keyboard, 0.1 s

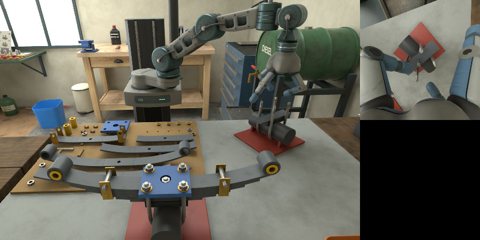R 345 302 745, 1 100 -1, 49 -1 -87, 47, tips 0 -33 128, 124 0 138, 0 33 128, -124 0 138. Base. Camera 487, -1 46 89, 100 2 0

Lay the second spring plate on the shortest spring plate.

> r3
